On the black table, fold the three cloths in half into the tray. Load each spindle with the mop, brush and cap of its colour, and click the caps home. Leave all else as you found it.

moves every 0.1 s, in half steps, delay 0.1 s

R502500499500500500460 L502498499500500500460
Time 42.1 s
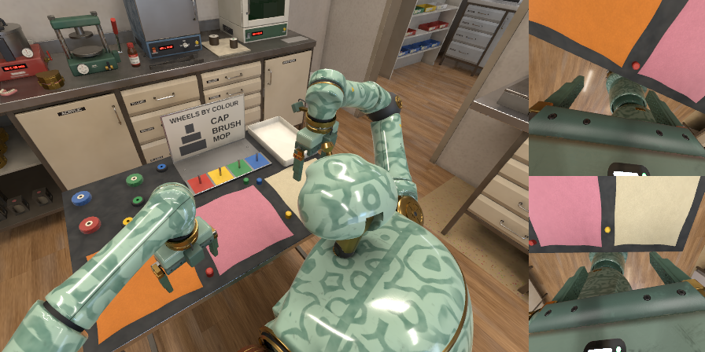C544 R531619383500600500570500571110e585594421 L460644322500600500570500572110e428601257

R499502498500504500460 L501500502500502500460
R496504501500508500460 L502502506500508500460
R491510501500512500478 L501502512500514500478
R487514502500518500500 L501502516500520500500
R483518504500526500500 L501504523500526500500
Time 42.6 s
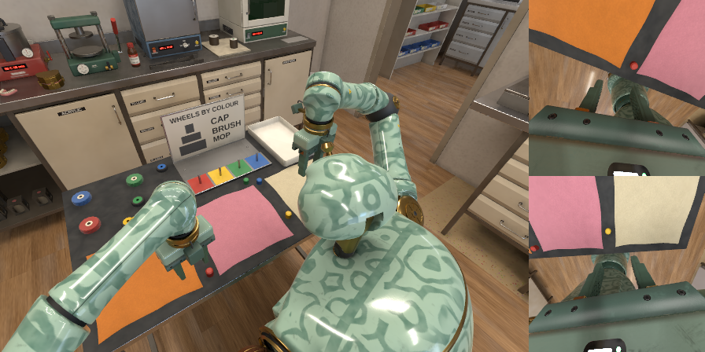C544 R529621383500600500577500564049e583595422 L460645324500600500577500564048e428602260

R481522503500532500500 L502506528500530500500
R478526503500532500500 L501508531500532500500
R476526504501532502500 L502506532500534500500
R478526503501534502500 L503506529501534502500
R478526503500534500500 L503506529501534502500
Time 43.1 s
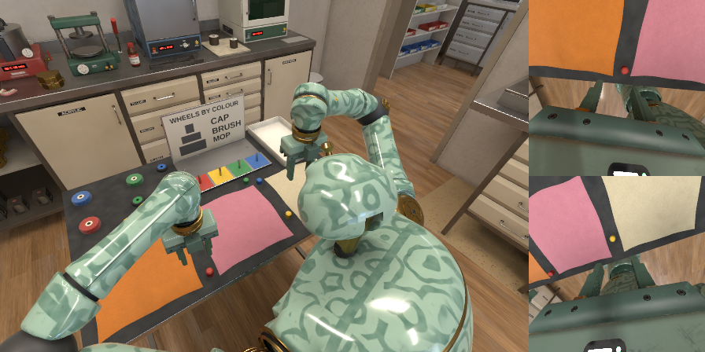C544 R523628384500600500593500537049e577600424 L461647333500600500593500537048e426604270

R476524504500534500500 L501508531500534500500
R478524503500534500500 L501508531502534499500
R479526505501534502500 L503506529502534499500
R478526503501532502500 L503506529500532500500
R478526503500532500500 L502506532500532500500
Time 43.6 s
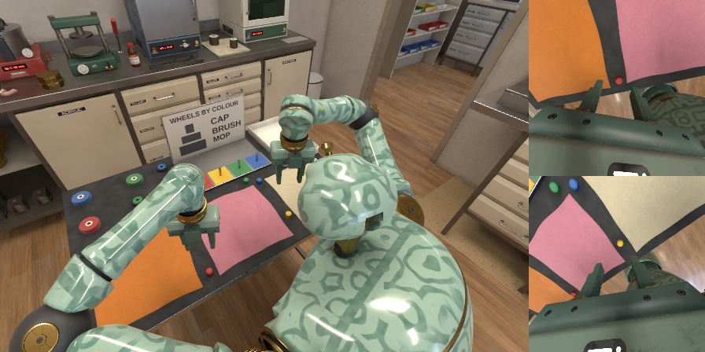C544 R517636386500600500600500505049e572604425 L461649341501600500600499505048e426609280

R476524504498534501500 L501506531501534502500e500522536
R476524504499534503500 L501506531501534502500e500526536
R479524505500534500500 L501506531500534500500
R479526505500534500500 L503508529500534500500
R478526503501532502500 L503508529500534500500
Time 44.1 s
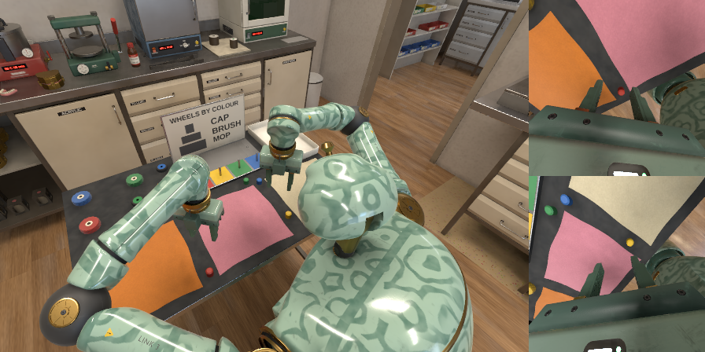C544 R510643387500600500596500472049e567610426 L461651350500600500596500472048e426614289

R479526502500532500500 L503510529500534500500
R482528502500534500500 L503510529501534502500
R482528502501534502500 L502514528501532502500
R482528502500534500500 L501516526500532500500
R484530501500534500500 L503518522502534499500e505522521
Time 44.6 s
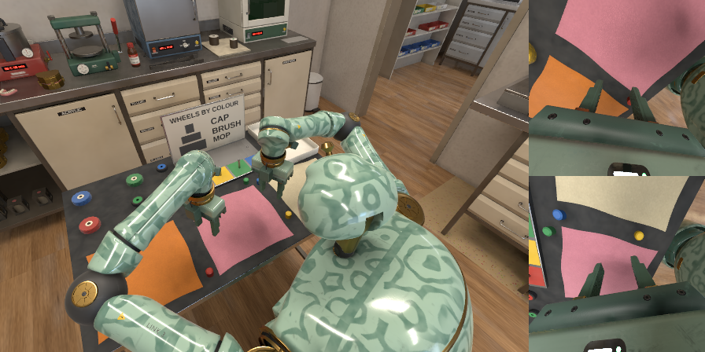C544 R504651388500600500582500442049e562616427 L462655359500600499582500443048e428621298

R487532502500532500500 L502522521502534499500e504522517
R489532502501532502500 L502524518500534500500e505528518
R491532501501534502500e491534504 L501526516501534502500e505530514
R493534500500530500500 L502530513501528502500e502524511
R493536500500522500500 L501532509500522500500e501522504
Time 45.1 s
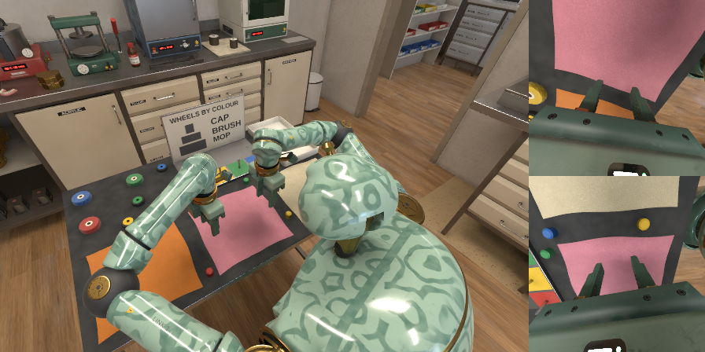C544 R501661389500600500560500420049e559624428 L462662364500600500560500420048e429627302

R496538501500514500500 L501532504500514500500e501528504
R499540498 L501536502
R499536498 L501534502
R500526500 L501524502500500500500
R502516499 L502512499
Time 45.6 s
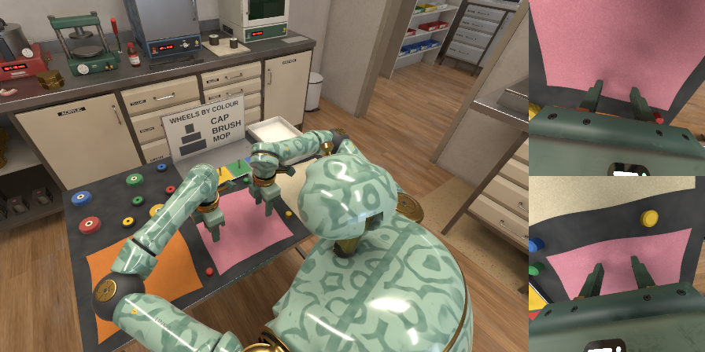C544 R500671389500600500555500416049e559631428 L462671365500600500555500416048e429635303

L502504499
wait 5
R502498499 L501498497
hold
L502498499
L502498499
hold
hold
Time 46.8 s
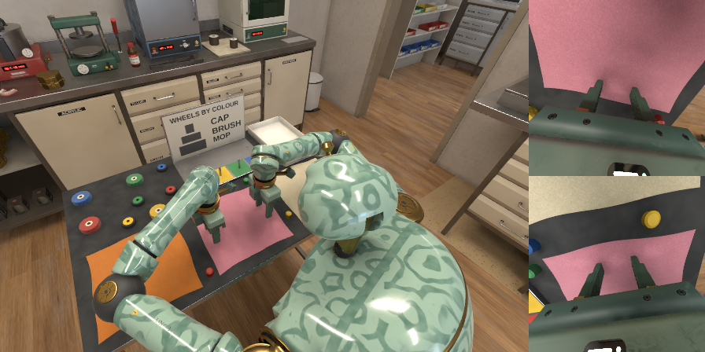C544 R500672389500600500555500416049e559631428 L462672365500600500555500416048e429635303

R502504499 L500504500
R502508499 L498510501
R500510500 L499512503
R499510498 L501510502
R501510497 L502508499
R500508500
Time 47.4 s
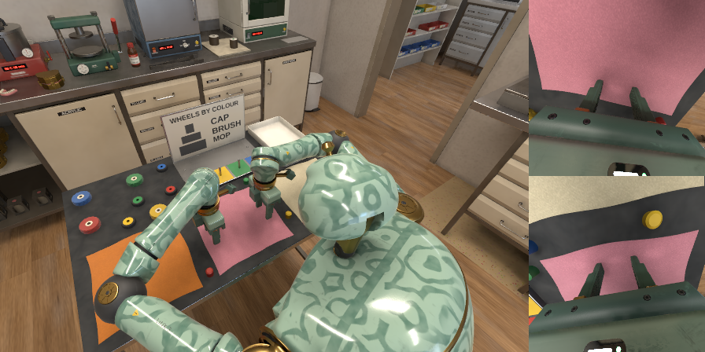C544 R500673389500600500555500416049e559632428 L462673365500600500555500417048e429637303

R499506498
L500506500
R500504500 L500504500
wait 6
R499504498500500500497 L502504499500500500497
hold
R500504500500500500497
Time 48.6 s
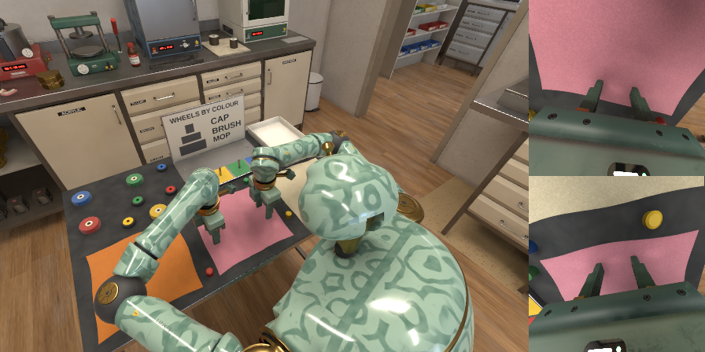C544 R500673389500600500555500416047e559632428 L462673365500600500555500417046e429637303

L500506500500500500497
R500504500498500501497
L500504500500500500497
R500504500500500500497
L500504500500500500497
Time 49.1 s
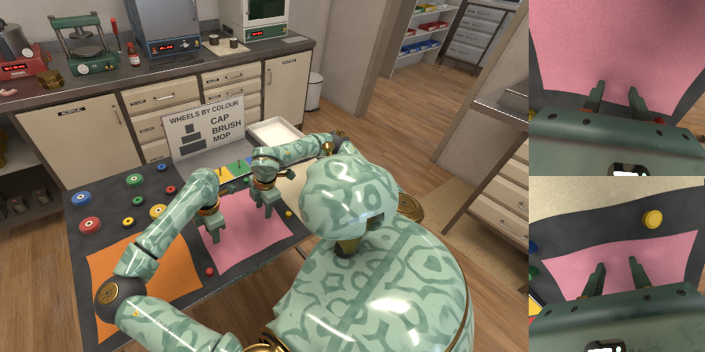C544 R500673389500600500555500416040e559632428 L462673365500600500555500417042e429637303

R502506499500498500497
L500506500500500500497
R500504500500500500497
L500504500500502500497
R500504500500500500497
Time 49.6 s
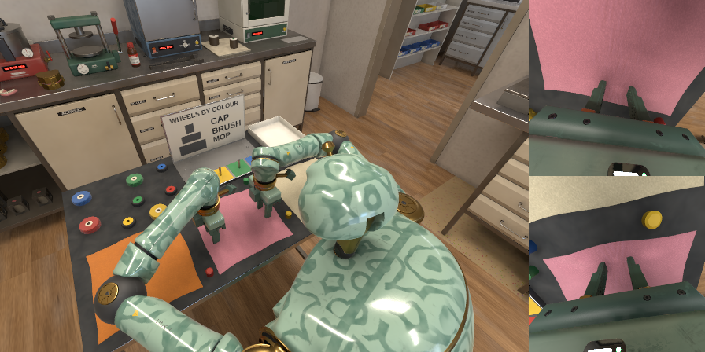C544 R500673389500600500555500416036e559632428 L462673365500600500555500417036e429637303

L500504500500500500497
R500504500500500500497
L500506500500500500497
R500504500500500500497
L500504500500500500497
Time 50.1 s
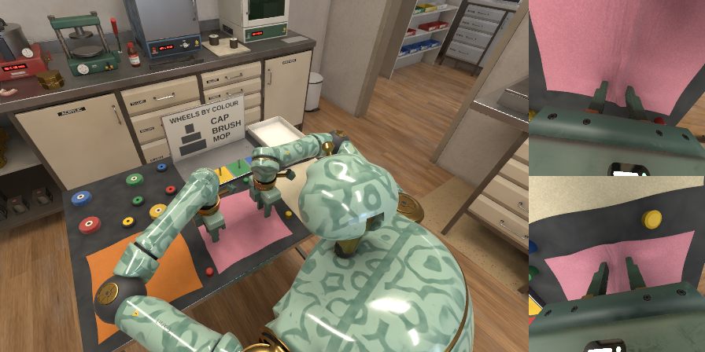C544 R500673389500600500555500416029e559632428 L462673365500600500555500416032e429637303

R500506500500500500497
L500506500500500500497
R500504500500498500497
L500504500500500500497
R498504501500500500497
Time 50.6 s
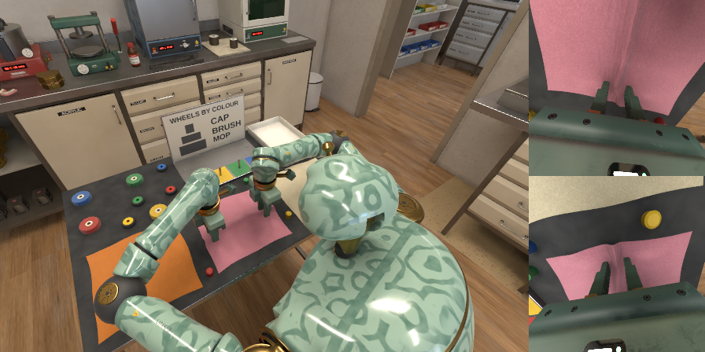C544 R500673389500600500555500416025e559632428 L462673365500600500555500416026e429637303

L498504501500500500497
R500506500500500500497
L500506500500500500497
R500504500500500500497
L500504500500500500497
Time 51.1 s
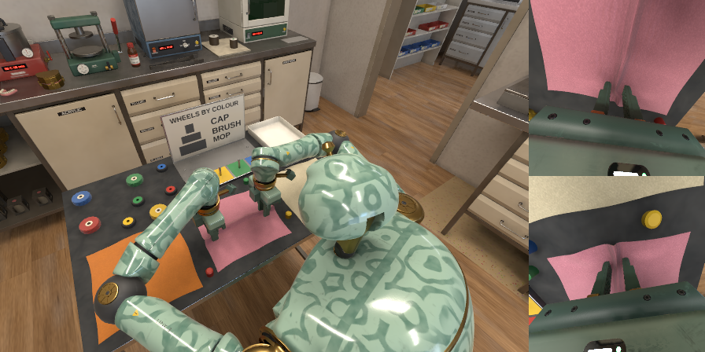C544 R500673389500600500555500416019e559632428 L462673365500600500555500416021e429637303

R500504500500500500497
L500506500500500500497
R500506500500498500497
L500504500500500500497
R501504502500500500497
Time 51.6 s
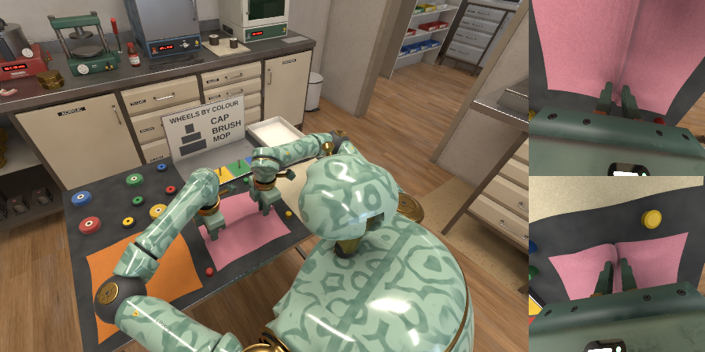C544 R500673389500600500555500417015e559632428 L462673365500600500555500417015e429637303

L498506501500500500497
R500504500500500500497
L499504498500500500497
R498506501500500500497
L500504500500500500497
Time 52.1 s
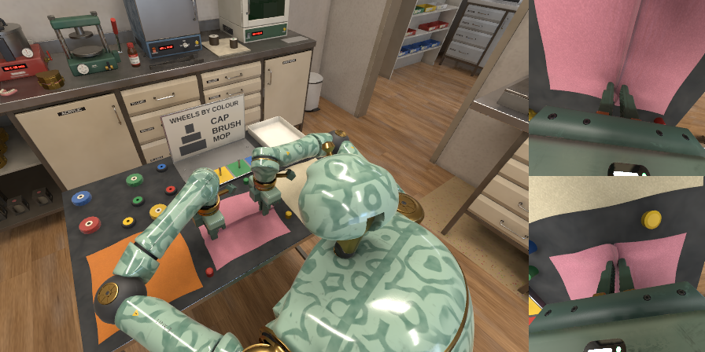C544 R500673389500600500555500416004e559632428 L462673365500600500555500417011e429637302

hold
R500504500 L500506500500500500497
hold
R500504500500500500497
hold
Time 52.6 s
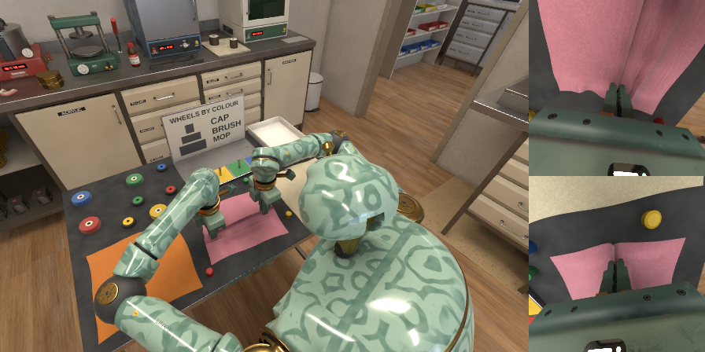C544 R500673389500600500555500416002e559632428 L462673365500600500555500417004e429637302

hold
R498506501 L498504501
hold
R500506500500498500507
R500504500 L497506499
hold
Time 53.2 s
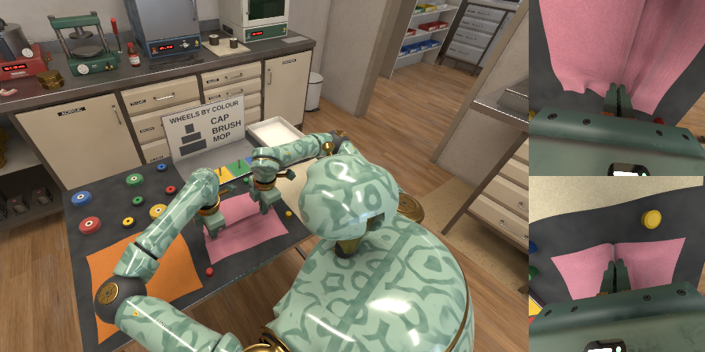C544 R500673389500600500555500416003e559632428 L462673365500600500555500417003e429637302

hold
hold
R499506503
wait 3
R500504500
hold
R498504501500500500500
hold
hold
R499498503500500500490 L497498499
R499490503 L497490499
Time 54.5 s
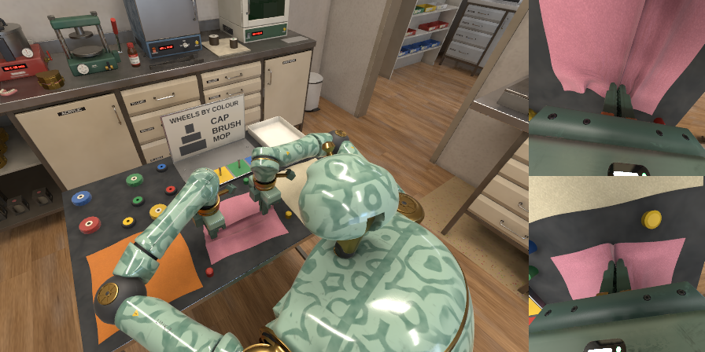C544 R500673389500600500555500416003e559632428 L462673365500600500555500417003e429636302

R500480500 L500480500
R502470499 L502470499
R502462499 L501462497498502501500
R502458499 L499458498
R502454499 L500454500
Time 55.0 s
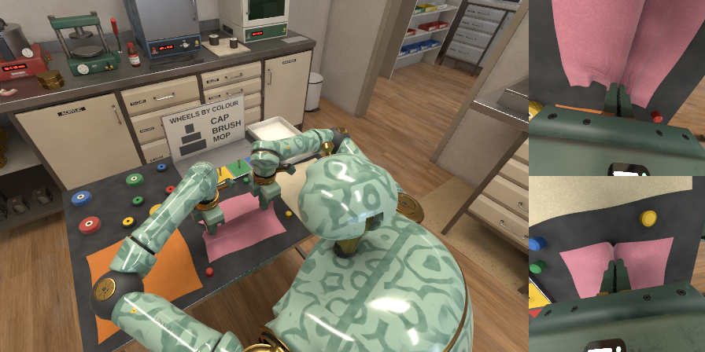C544 R500666389500600500555500416002e559626428 L462666365500600500555500416002e430629303

R501454502 L502454499
R501456502 L502454499
R500456500 L500454500
R500454500 L499454498e507472503
R502454499 L501454497e506470498
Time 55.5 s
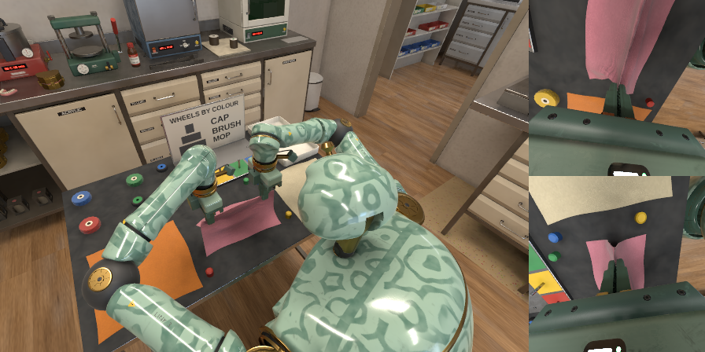C544 R500653389500600500555500416002e558618426 L462653365500600500555500416002e431619303

R502454499 L502454499e509456496
R503456501 L502456499e512452497
R501460502 L499460498e511458495
R500466500 L499464498
R500472500 L500470500
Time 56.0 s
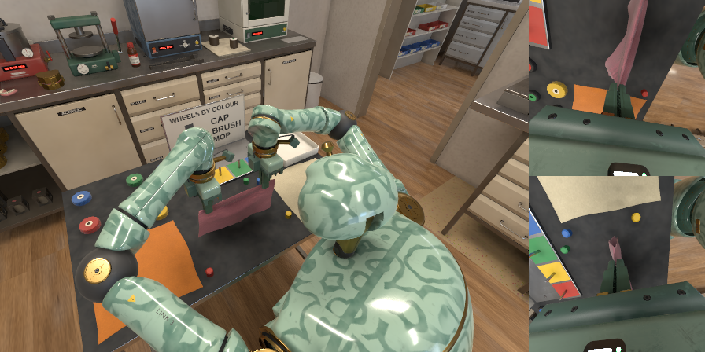C544 R500641389500600499555500416002e559610424 L462641365500600500554500416002e434608302

R502476499 L502476499
R502482499 L502482499
R500486500 L499486498
hold
hold
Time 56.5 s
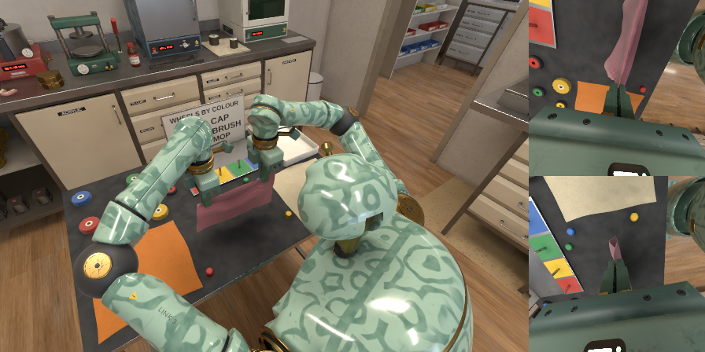C544 R500636389500600499555499416002e559606423 L462636365500600500554500416002e435604302

L502500499
hold
hold
hold
hold
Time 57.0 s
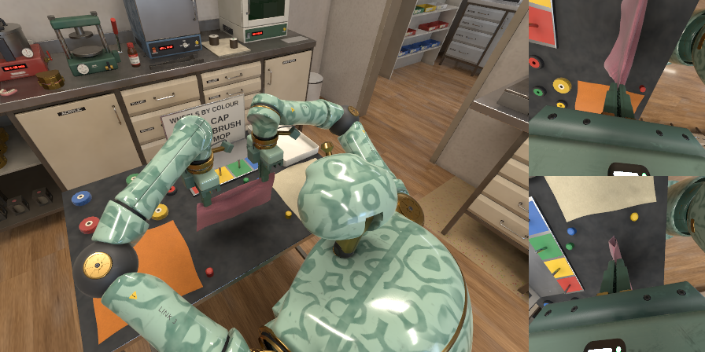C544 R500636389500600500555500416002e559606423 L462636365500600500554500416002e435604302

hold
hold
hold
hold
hold
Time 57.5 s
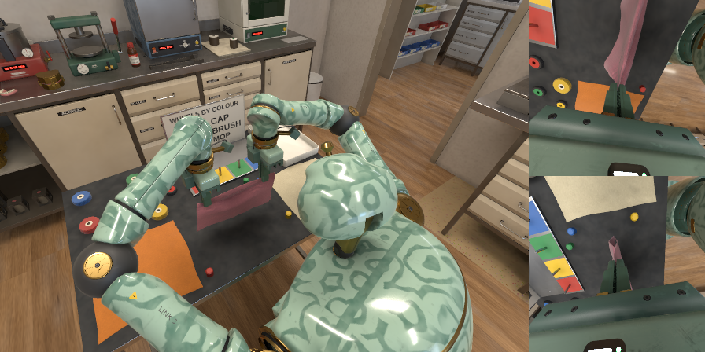C544 R500636389500600500555500416002e559606423 L462636365500600500554500416002e435604302

hold
hold
hold
hold
hold
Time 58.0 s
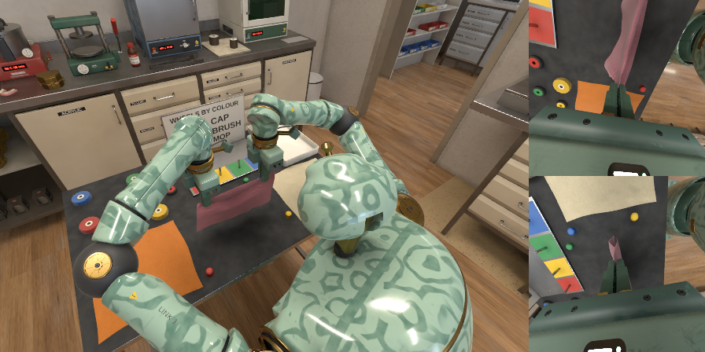C544 R500636389500600500555500416002e559606423 L462636365500600500554500416002e435604302

hold
hold
hold
hold
hold
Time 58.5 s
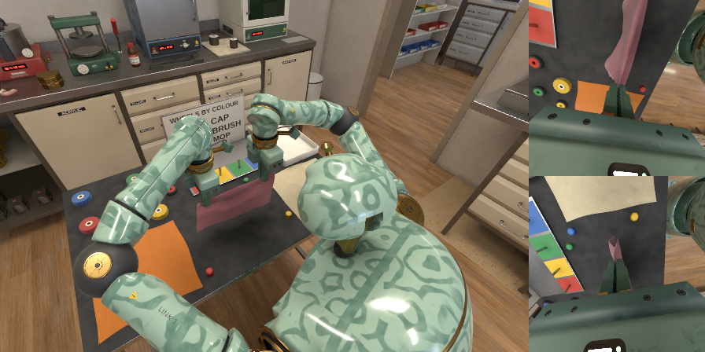C544 R500636389500600500555500416002e559606423 L462636365500600500554500416002e435604302

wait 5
B500497500
B498492500
B497484500
R506498501501500502500 B495476500
B494469500
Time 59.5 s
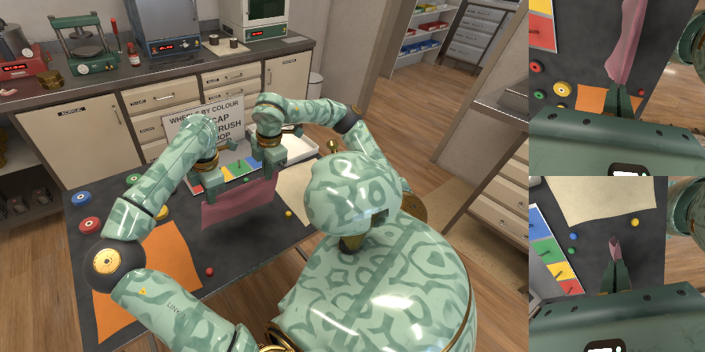C544 R505636393500600500555500416002e564606427 L467636369500600500554500416002e441604306

B493463500
B492457500
B491452500
B490448500
B489445500
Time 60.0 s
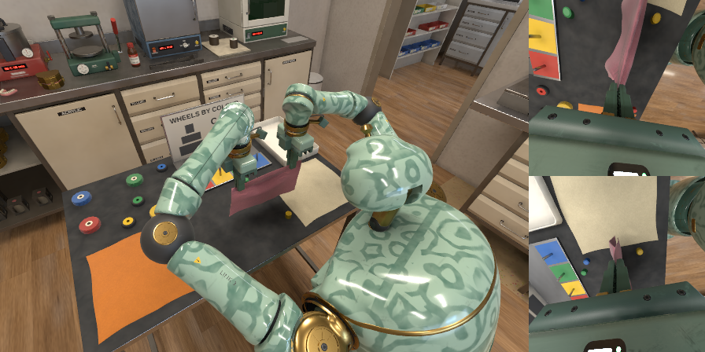C544 R526636408500600500555500416002e585607441 L488636383500600500554500416002e461604320

B489442500
B489441500
B489441500
B489443500
B489444500
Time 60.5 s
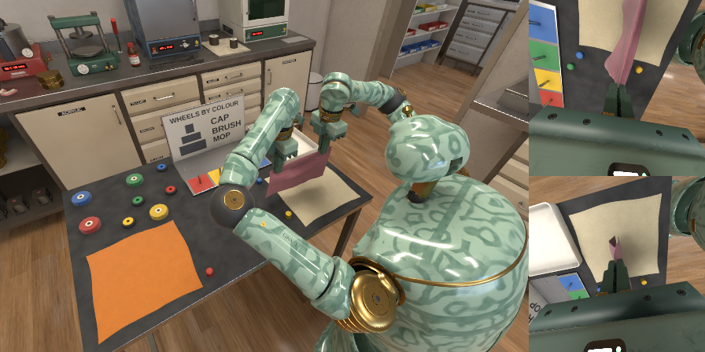C544 R553636427499600500555500416002e612607460 L516636402500600500554500416002e489604339

B490447499
B491450499
B492455500
B492461500
B493467500
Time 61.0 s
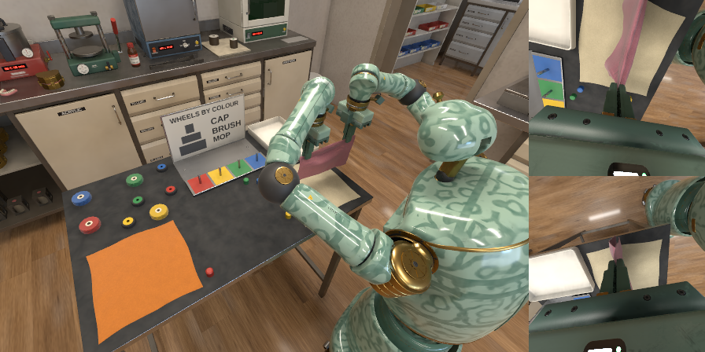C544 R575636442499600500555500416002e634607476 L538636418500600499554500416002e511604355

B495474500
B497481500
B498488500
B499495501
B500494505
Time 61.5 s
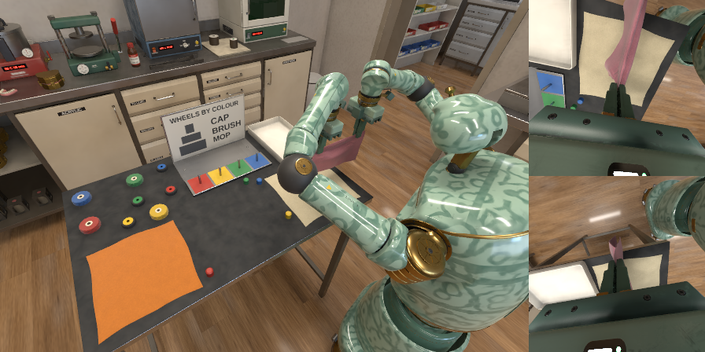C544 R583636448499600500555500416002e642607481 L546636423500600499554500416002e518604360

B502486514
B503476524
B504466532
B505458540
B506451548
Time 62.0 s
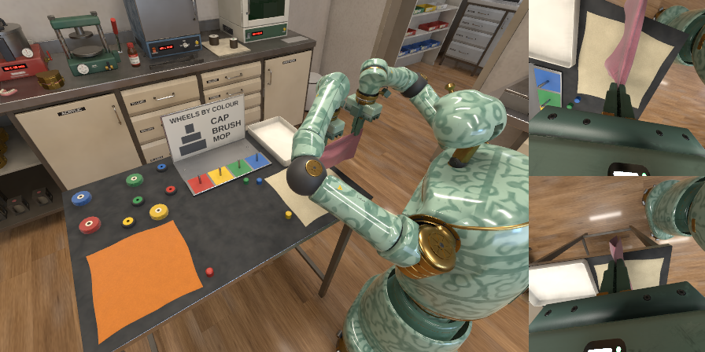C544 R582636452499600500563500422002e637607492 L547636424500600500563500422002e526604359

B507445554
B508440558
B509437561
B509435564
B509434564
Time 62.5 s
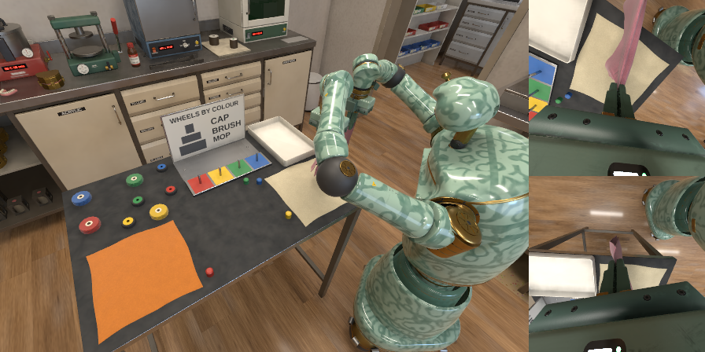C544 R578636463500600500579500439002e623607514 L550636428500600500579500438002e545604359

B509434564
B509437561
B509441557
B508445553
B506451547
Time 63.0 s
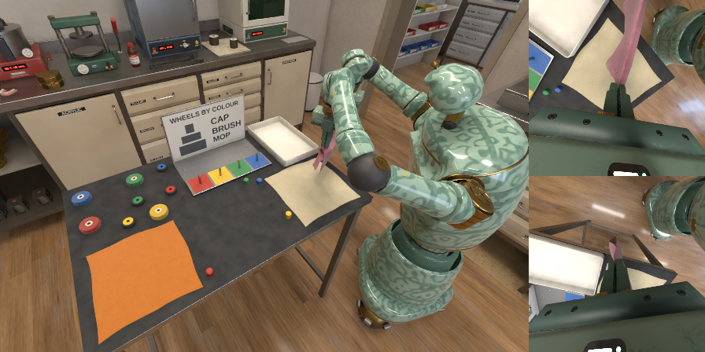C544 R571636472500600500591500458002e603607532 L552636432500600500591500458002e563604364

B505459540
B504467532
B502476523
B501486514
hold
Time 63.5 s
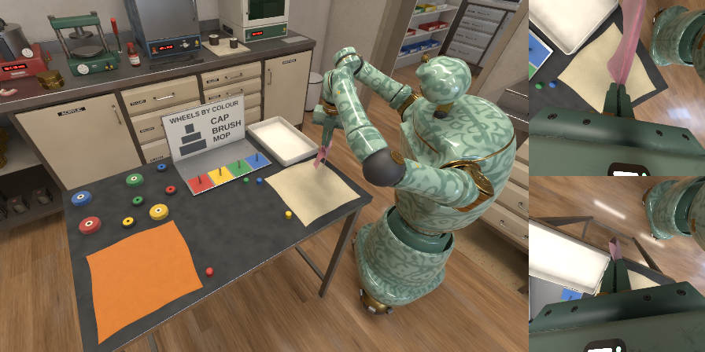C544 R567636476500600499595500469002e592607539 L553636434500600500595500468002e571604367

hold
hold
hold
hold
hold
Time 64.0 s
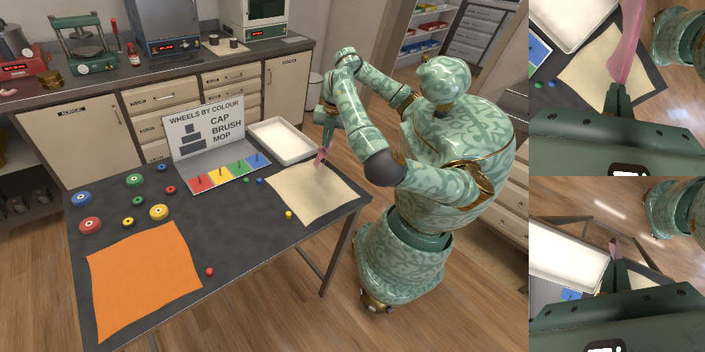C544 R567636476500600500595500469002e592607539 L553636433500600500595500468002e571604367

hold
hold
hold
hold
B500499501
B501493507
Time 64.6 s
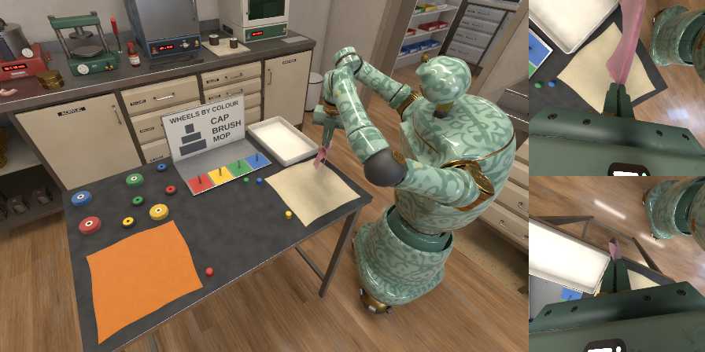C544 R567636476500600500595500469002e592607539 L553636433500600500595500468002e571604367

B501484516
B502474525
B504465533
B505457540
B505450547
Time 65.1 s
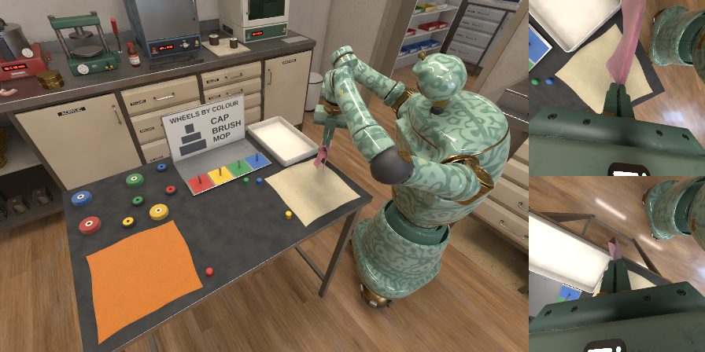C544 R564636479500600500597500477002e581607545 L553636435500600500597500477002e579604372

B506444553
B508440558
B508436561
B508434562
B509433563
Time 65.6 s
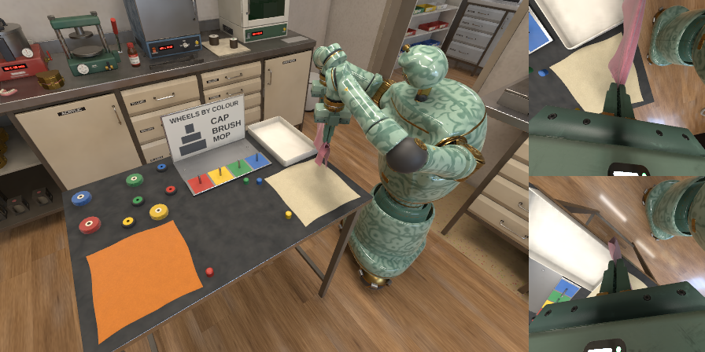C544 R555636485500600500600500499002e557607553 L554636440500600500600500498002e593604384

B509435562
B508437561
B507440558
B507445553
B506451546
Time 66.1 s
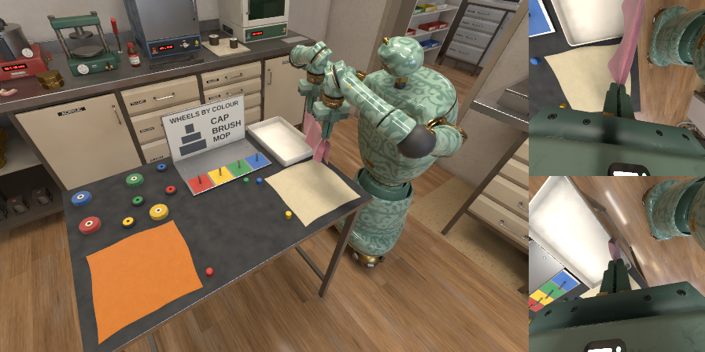C544 R544636489500600499597500522002e531607556 L554636445500600500598500522002e604604399

B505457540
B503466533
B502475524
B501484515
B501493507
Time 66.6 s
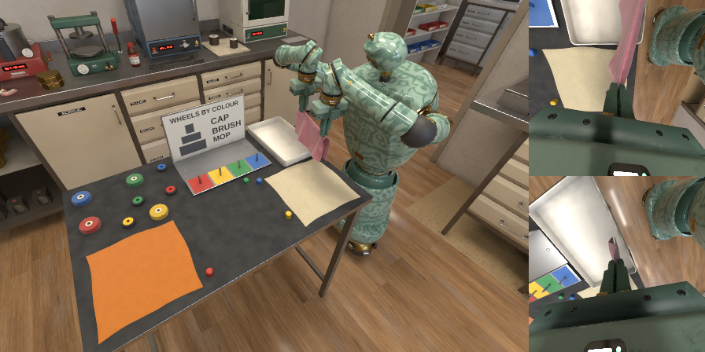C544 R537636490500600499594500535002e518607555 L553636448500600500594500534002e608604408

hold
hold
hold
hold
hold
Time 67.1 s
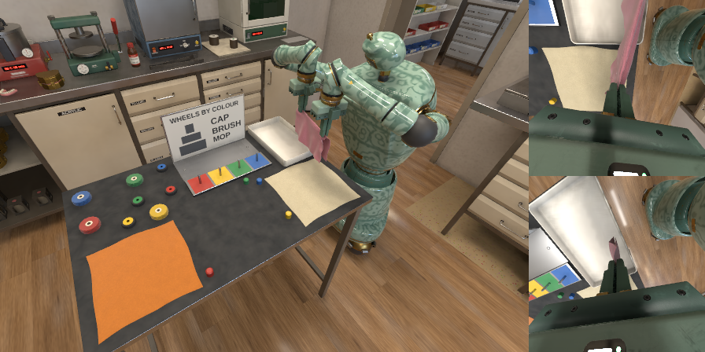C544 R537636490500600499594500535002e517607555 L553636448500600500594500535002e608604408

hold
hold
hold
hold
hold
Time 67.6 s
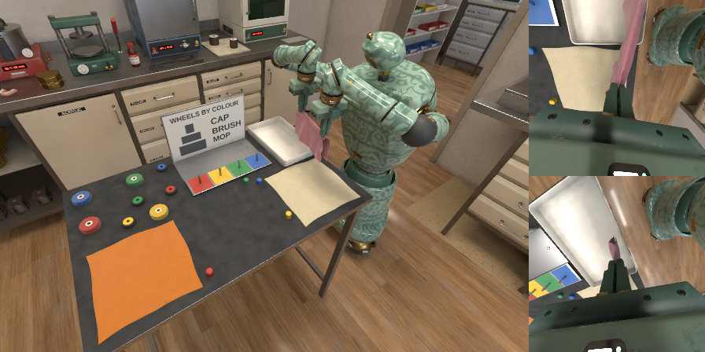C544 R537636490500600499594500535002e517607555 L553636448500600500594500535002e608604408

hold
hold
hold
hold
hold
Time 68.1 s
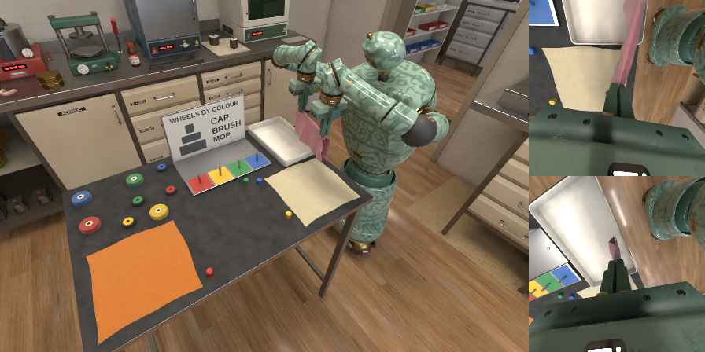C544 R537636490500600499594500535002e517607555 L553636448500600500594500535002e608604408

hold
hold
hold
hold
hold
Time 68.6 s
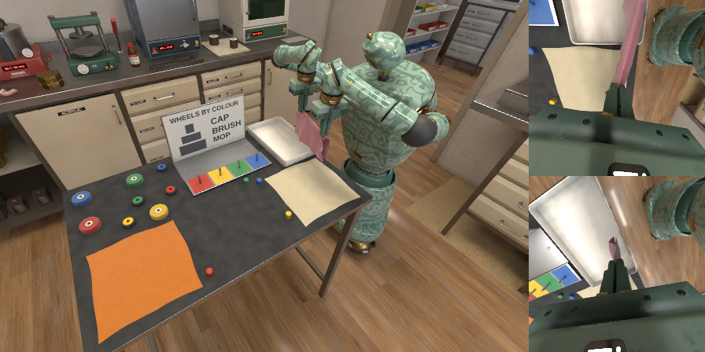C544 R537636490500600499594500535002e517607555 L553636448500600500594500535002e608604408

hold
hold
hold
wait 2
R494498502 L495498503
R486498505499498503500 L489498505499498503500
